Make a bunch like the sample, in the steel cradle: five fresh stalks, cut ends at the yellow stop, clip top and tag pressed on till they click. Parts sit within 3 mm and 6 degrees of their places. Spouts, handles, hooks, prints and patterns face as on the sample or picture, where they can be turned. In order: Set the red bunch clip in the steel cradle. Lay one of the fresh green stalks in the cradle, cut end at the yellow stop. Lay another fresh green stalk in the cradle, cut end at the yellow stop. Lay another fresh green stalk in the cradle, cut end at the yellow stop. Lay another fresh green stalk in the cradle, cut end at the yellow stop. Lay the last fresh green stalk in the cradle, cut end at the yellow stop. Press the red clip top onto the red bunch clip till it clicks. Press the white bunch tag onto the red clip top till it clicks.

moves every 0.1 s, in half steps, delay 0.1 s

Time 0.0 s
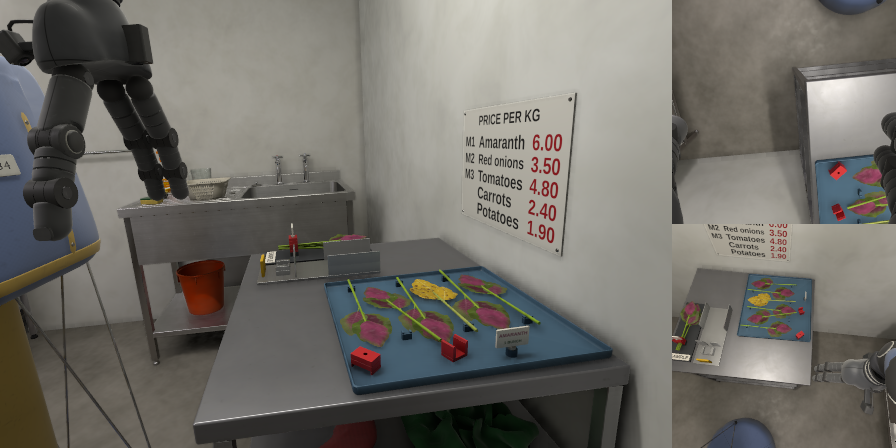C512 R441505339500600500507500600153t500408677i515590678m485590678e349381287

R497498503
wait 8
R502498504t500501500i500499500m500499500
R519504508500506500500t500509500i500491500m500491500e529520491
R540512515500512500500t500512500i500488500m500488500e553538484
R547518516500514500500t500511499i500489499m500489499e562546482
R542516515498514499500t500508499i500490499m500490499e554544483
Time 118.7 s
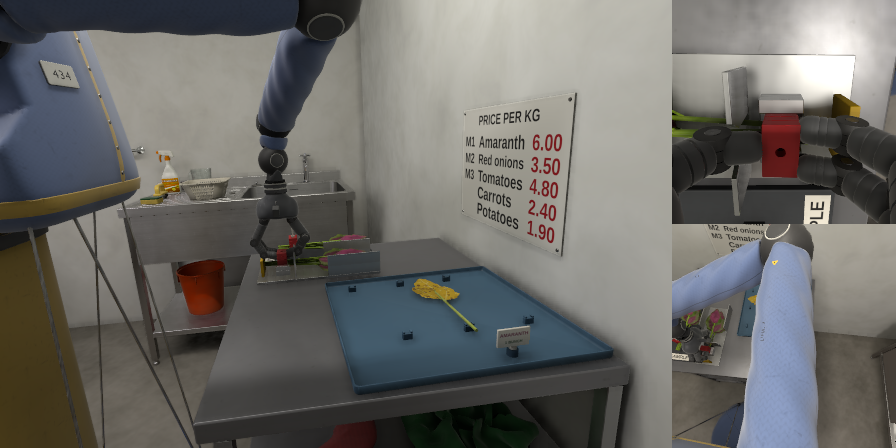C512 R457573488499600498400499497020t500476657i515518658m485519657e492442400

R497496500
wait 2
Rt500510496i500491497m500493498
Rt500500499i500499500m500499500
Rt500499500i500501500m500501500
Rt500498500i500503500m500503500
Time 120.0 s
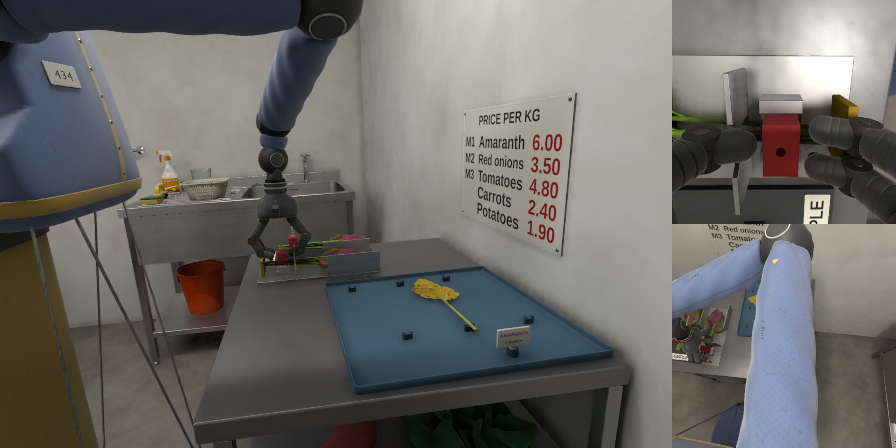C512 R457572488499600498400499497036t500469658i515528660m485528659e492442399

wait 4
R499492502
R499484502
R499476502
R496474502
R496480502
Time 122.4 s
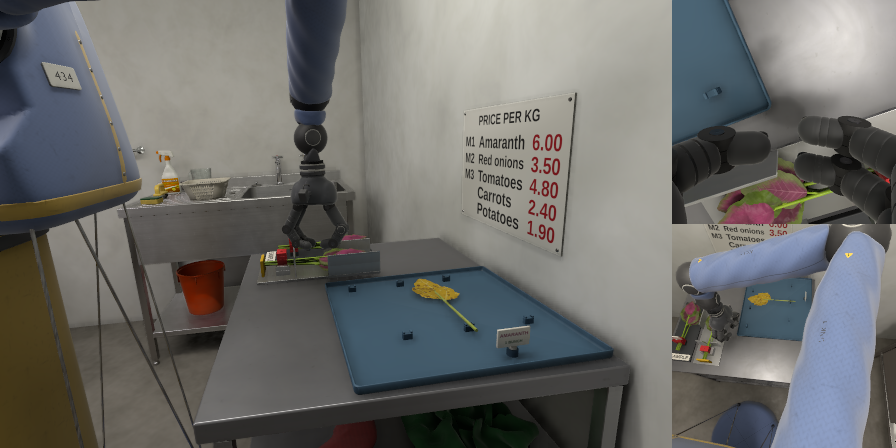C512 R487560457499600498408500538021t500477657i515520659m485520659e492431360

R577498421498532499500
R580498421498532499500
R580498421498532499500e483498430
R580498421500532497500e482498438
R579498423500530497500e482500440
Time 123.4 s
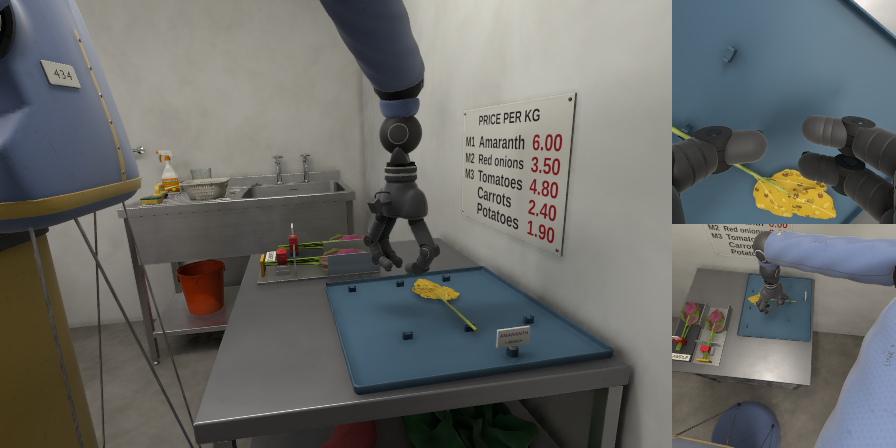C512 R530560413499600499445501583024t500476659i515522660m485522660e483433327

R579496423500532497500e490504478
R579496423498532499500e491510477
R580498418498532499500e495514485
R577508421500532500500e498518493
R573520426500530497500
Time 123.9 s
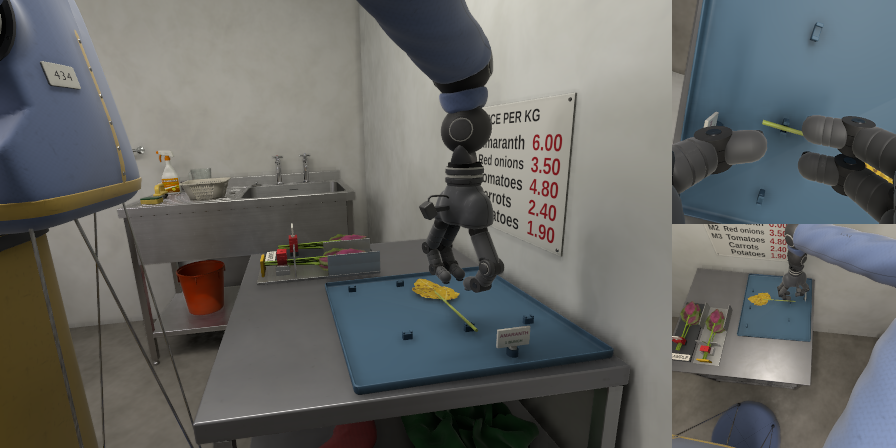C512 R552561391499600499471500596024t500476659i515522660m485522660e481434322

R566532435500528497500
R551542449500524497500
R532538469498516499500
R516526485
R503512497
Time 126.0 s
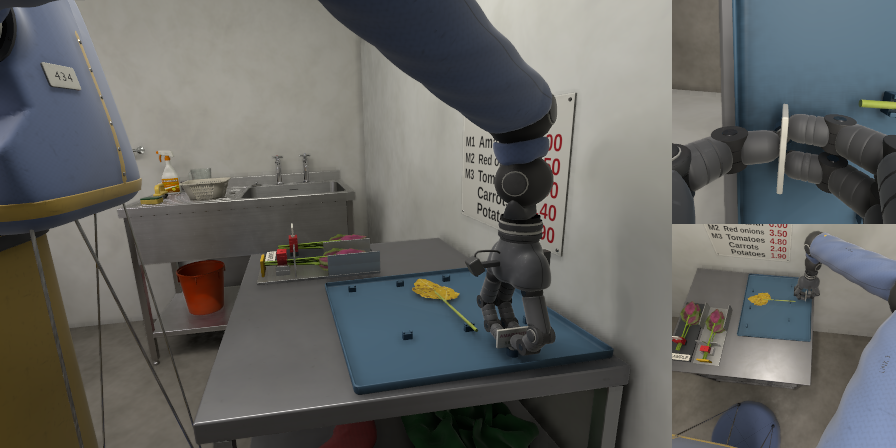C512 R563579377500600499490501599001t500487660i515510661m485510661e481447323

Rt500515489i500488492m500488492
R497496503t500516489i500487492m500487492
R497494503t500516490i500486493m500487493e502500507
R497488503e502494507
R497474503
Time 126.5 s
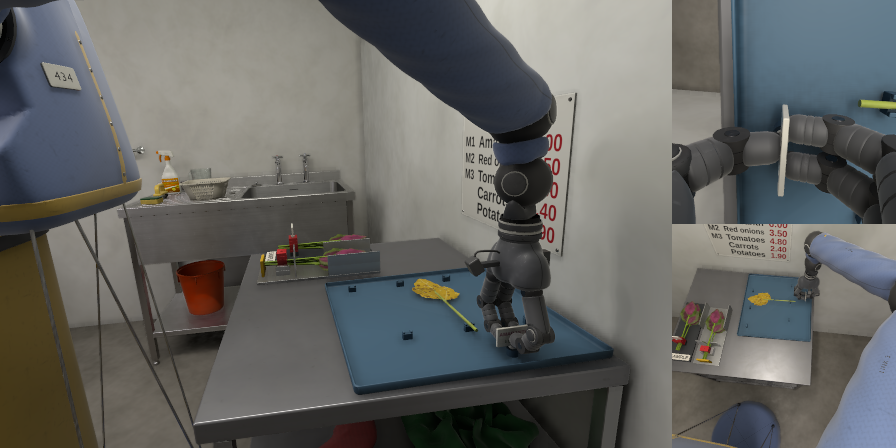C512 R563579377500600499490501599000t500488657i515509659m485509659e481447323

R496460505500498500500i500487492
R484452515500494500500
R471448528500488500500
R454456545500482500500
R438466560500476500500
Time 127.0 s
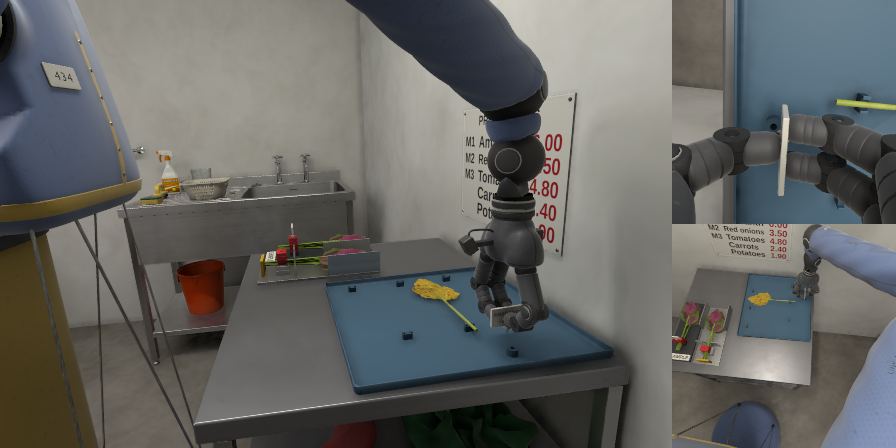C512 R559569381501600499484501599000t500488658i515509659m485509659e480440320

R425478576500470500500e502482504
R420484582502468501500e505486512
R417488585500466503500e510488522
R417490585500466503500
R416494583500466500500
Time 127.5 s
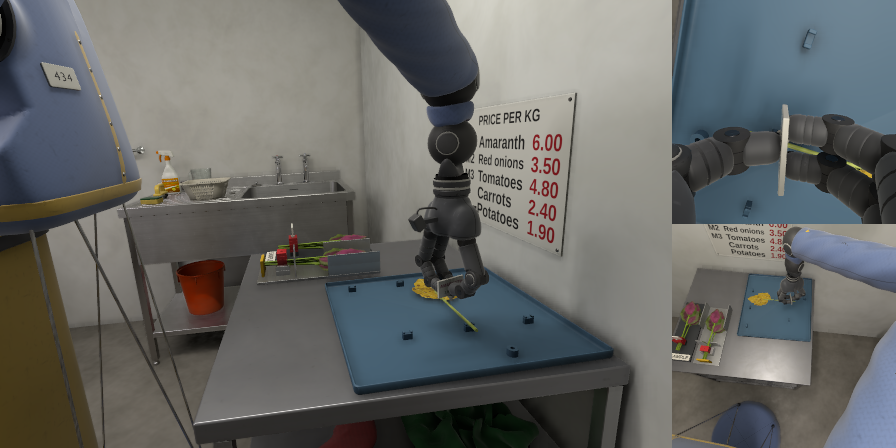C512 R540564402501600499457501590000t500488658i515509659m485509659e481435323

R417492582500466500500
R416490583502466501500
R416490583500468503500e516494540
R416490583500466503500e518490550
R419490583502466501500
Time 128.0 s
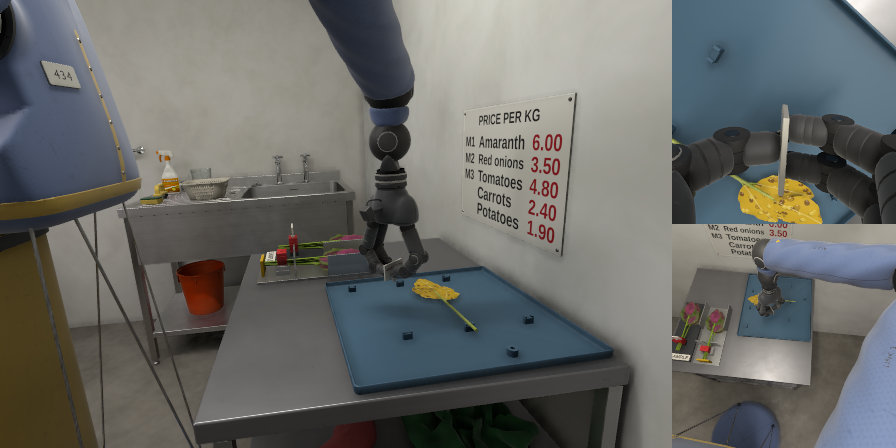C512 R518563424501600500431501573000t500488658i515509659m485509659e485433333

R419490583502466501500
R416492583500466500500
R416490583500468500500e518496568
R417490585500468500500e517494575
R419490583500466503500
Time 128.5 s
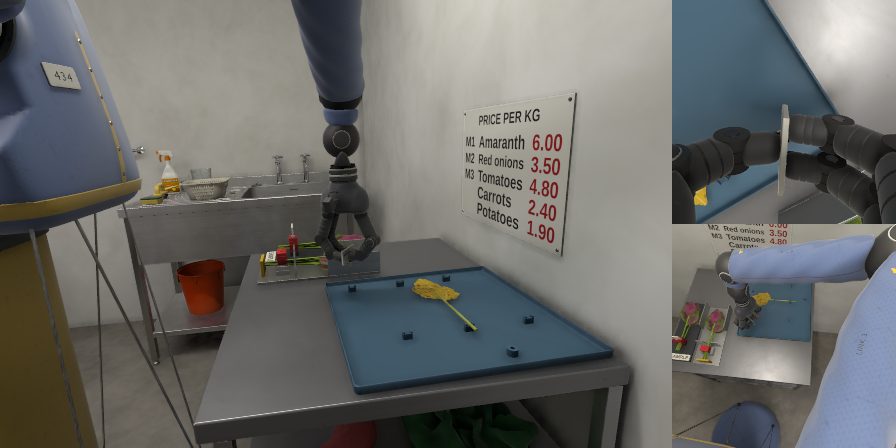C512 R497561445501600500413501548000t500488658i515509659m485509659e490431351

R416490583500466503500
R417490582500466500500
R416492583500466500500
R417492582500468500500e508498593
R420492582502468501500e503498592
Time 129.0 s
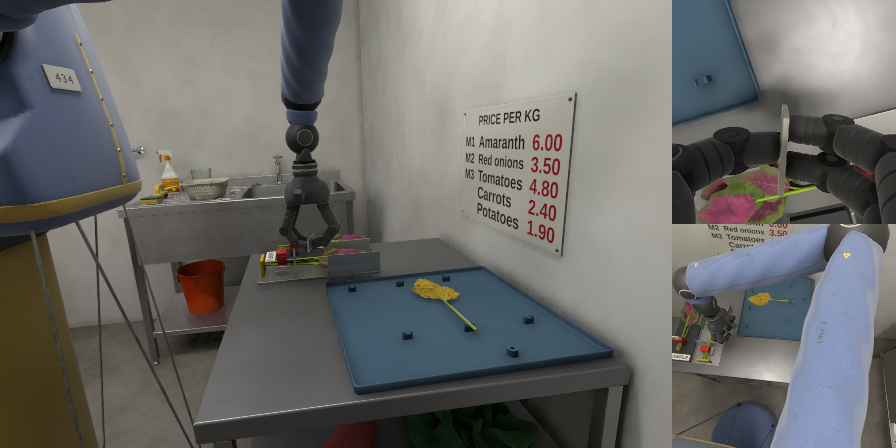C512 R475559468501600500402501519000t500488658i515509659m485509659e493431374

R424496577502468501500e501502585
R428502570500472500500
R444506557500478500500
R461514540500484500500
R480514520502492501500
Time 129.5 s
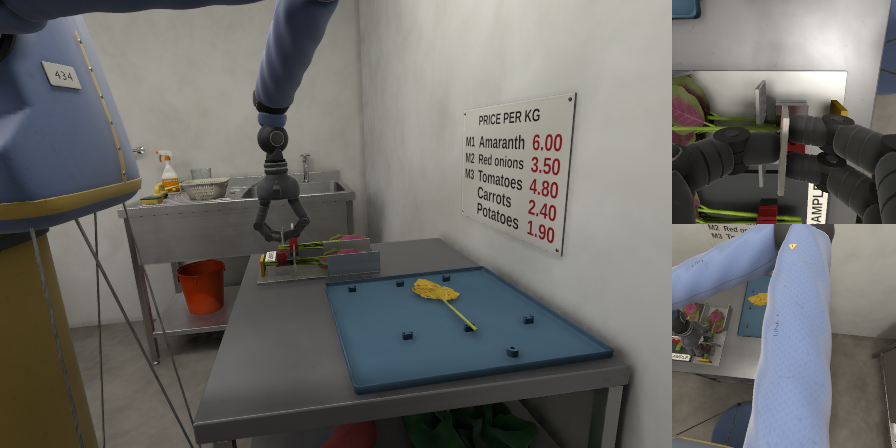C512 R458560485501600500400501494000t500488658i515509659m485509659e493432395

R491512508502496501500
hold
R499502502
hold
hold
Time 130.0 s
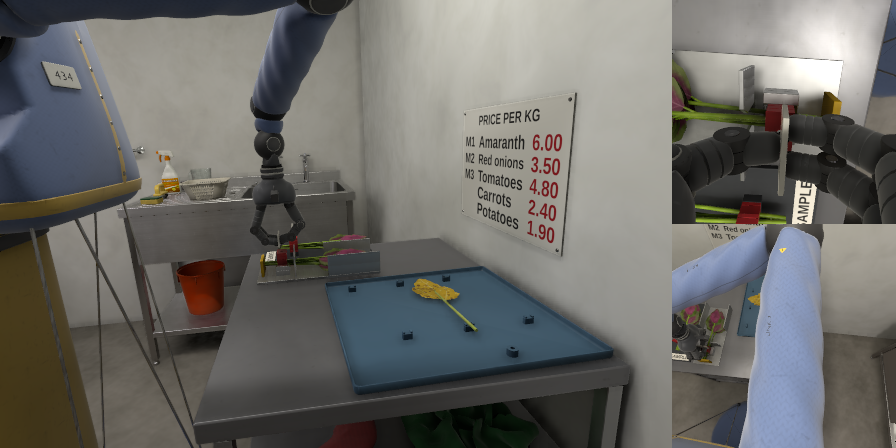C512 R456563487500600501400500491000t500488658i515509659m485509659e493434396

hold
R500500503
R500502506497500500500
R501504508496500502500
R501506508497500503500
R500506506497500503500
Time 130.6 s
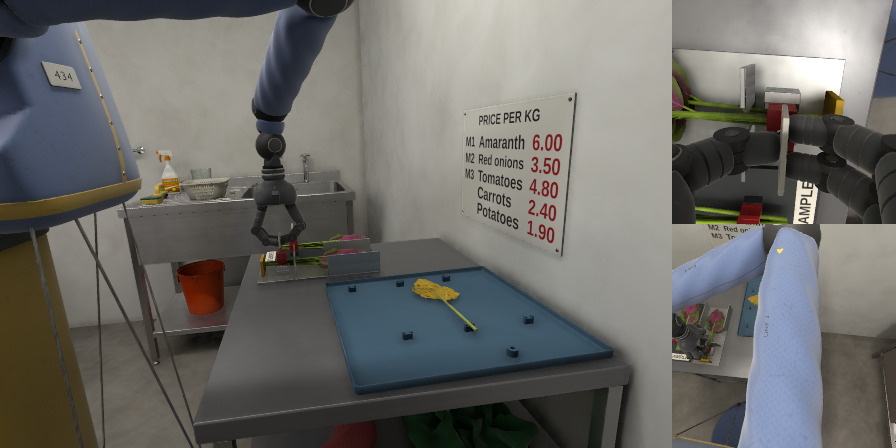C512 R457563488499600499400499491000t500488658i515509659m485509659e493435398

R499508504
R497508503t500515491i500486491m500486492
R497506500
R499502502
hold
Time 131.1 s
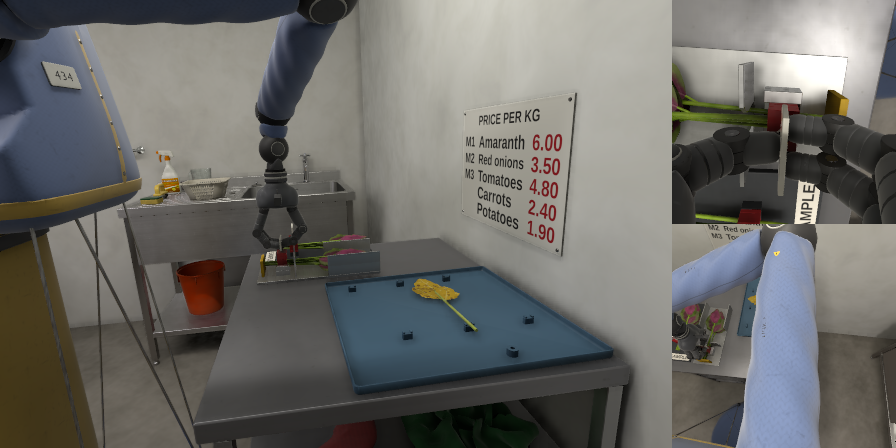C512 R457566488498600498400498491000t500488658i515509659m485509659e493437399

R499500502
hold
hold
R497502500
R497508500
R497512500
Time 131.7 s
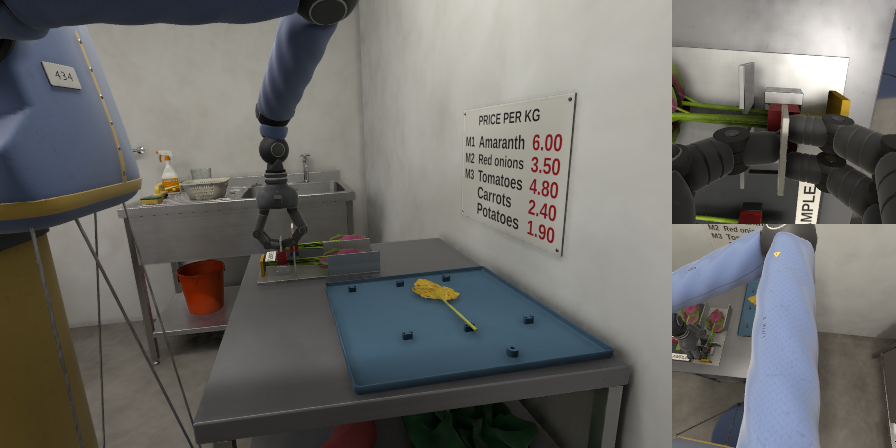C512 R457566488498600498400498491000t500488658i515509659m485509659e493437399

R497516500
R497522500500500500500
R497526500t500516490i500487493
R497526500
R497524500500500500500
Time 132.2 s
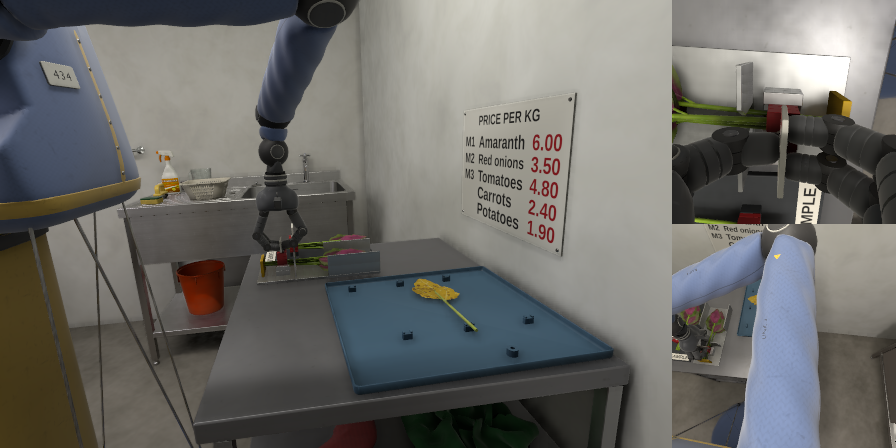C512 R457567488499600499400499491000t500488656i515509658m485509658e493438399

R497516500
R497510500
R497502500
R497496500
hold
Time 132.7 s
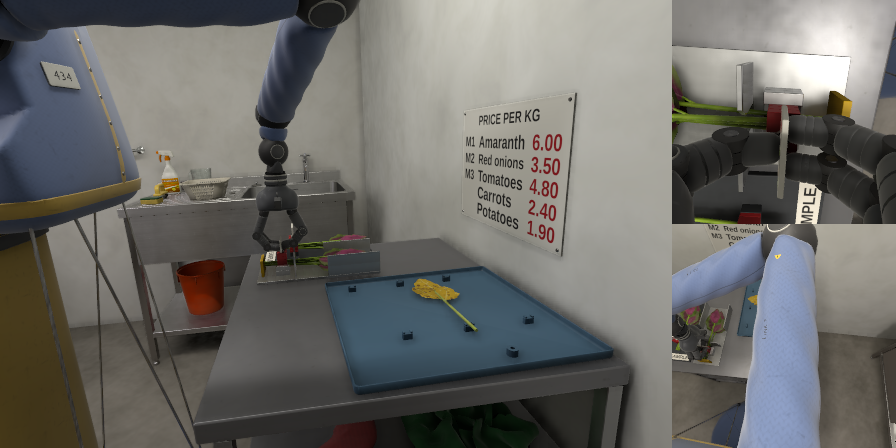C512 R457567488499600499400498491000t500488657i515509658m485509658e493438398

hold
hold
R497496503
R497494503
R497494503502500501500
hold
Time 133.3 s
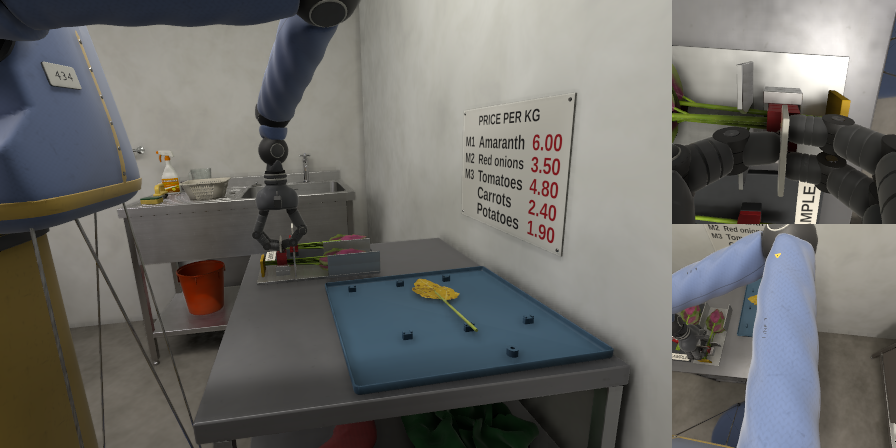C512 R457566488498600499400498491000t500488657i515509659m485509659e493438398

hold
hold
R499500502
R499502502e499500502
R499502502e500496500
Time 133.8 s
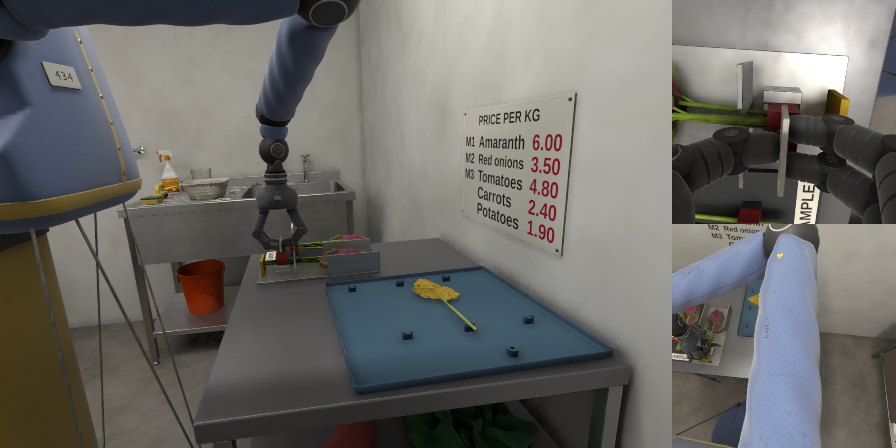C512 R457567488498600500400498491000t500488657i515509659m485509659e493438397

Re500496500
hold
hold
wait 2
Rt500508495i500493496m500493496
Rt500499500i500499500m500499500
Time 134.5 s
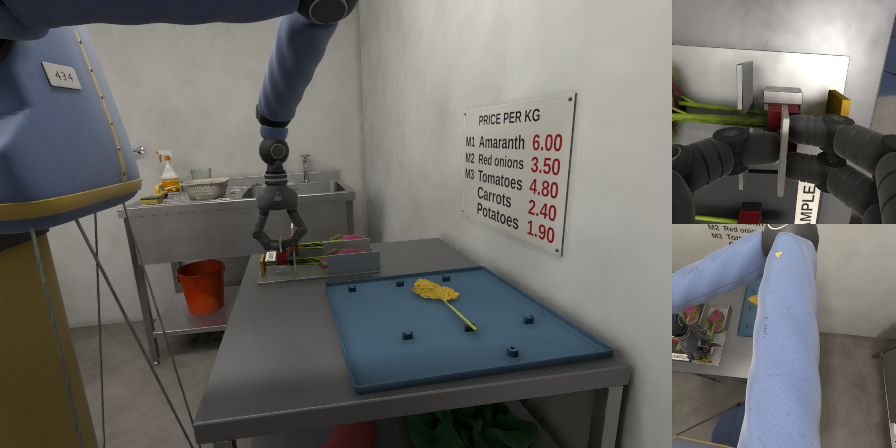C512 R457567488498600500400498491000t500488657i515509659m485509659e493437398

Rt500498500i500501500m500501500
Rt500498500i500503500m500503500
Rt500497500i500504500m500504500
Rt500493500i500509500m500509500
Rt500484500i500516500m500517500
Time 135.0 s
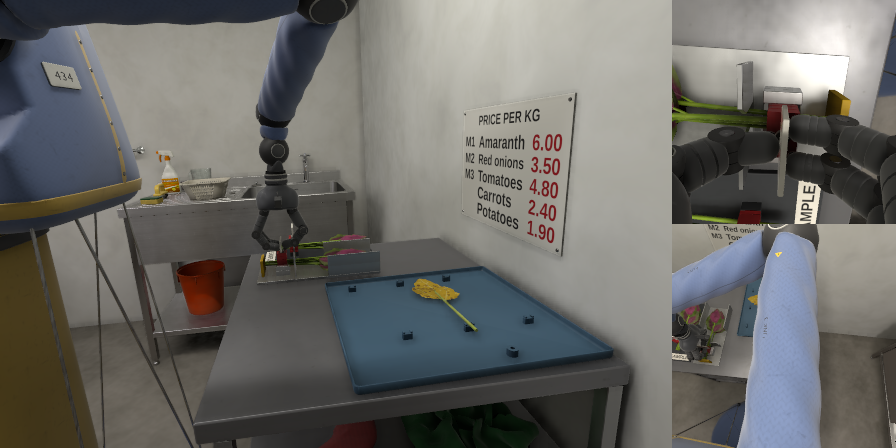C512 R457567488498600500400498491009t500483658i515514659m485514659e493437398

Rt500485502i500516501m500516501
Rm500511501
hold
hold
Rt500500499i500501500m500501500
Ri500501500m500501500
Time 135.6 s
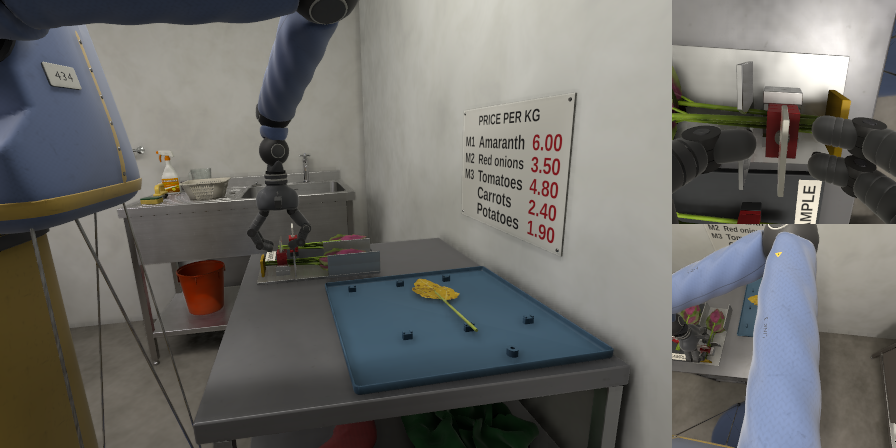C512 R457567488498600500400498491040t500468659i515530660m485530660e493437398

hold
R499494502
R499488502
R497474503
R496458502
R499438502
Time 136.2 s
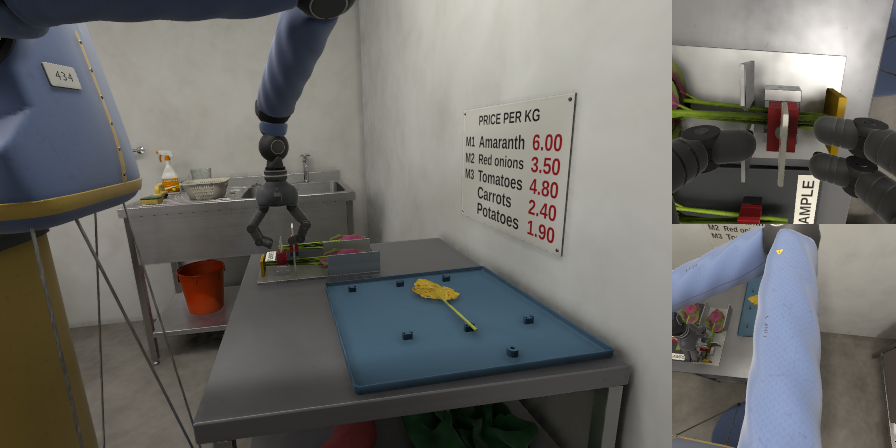C512 R457562488498600500400498491040t500468658i515530660m485530660e493433397

R499420502
R499410502
R499408502
R499424502e490432494
R499444502e486422501
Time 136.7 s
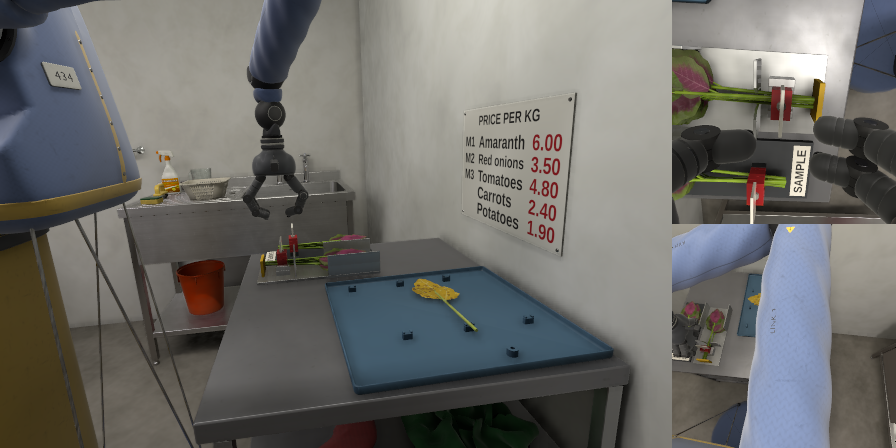C512 R457540488498600500400498491040t500468659i515530660m485530660e491417394

R496470502497498500500e488440508
Re495474503
hold
hold
R499498502
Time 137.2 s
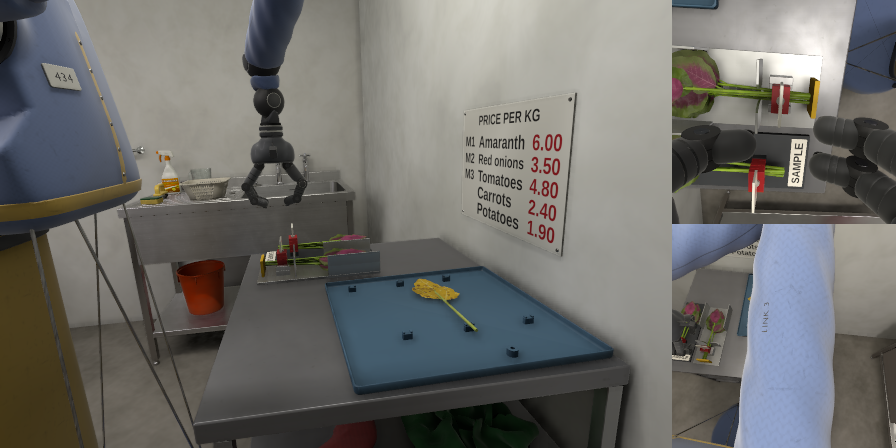C512 R457536488498600499400498491040t500468659i515530660m485530660e489409395

hold
hold
hold
hold
hold
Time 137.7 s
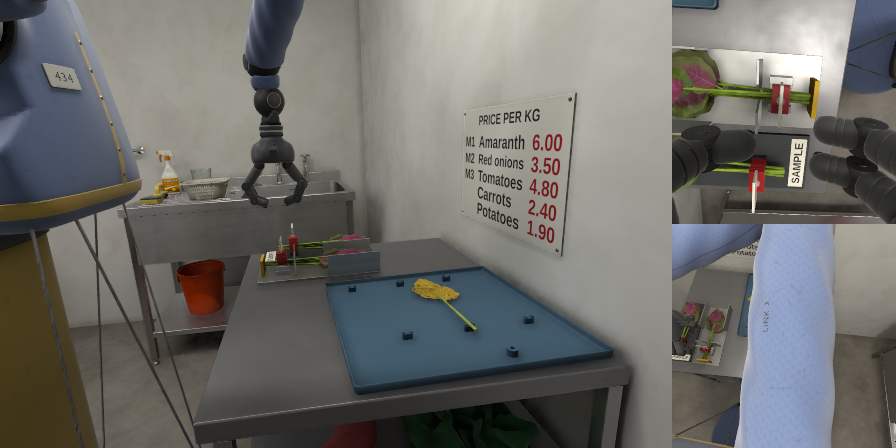C512 R457536489498600499400498491040t500468659i515530660m485530660e489409395

hold
hold
hold
hold
hold
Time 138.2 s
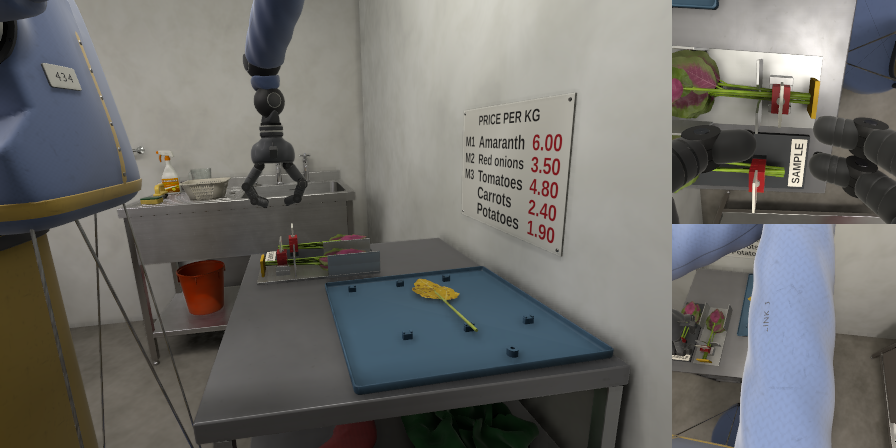C512 R457536489498600499400498491040t500468659i515530660m485530660e489409395

done
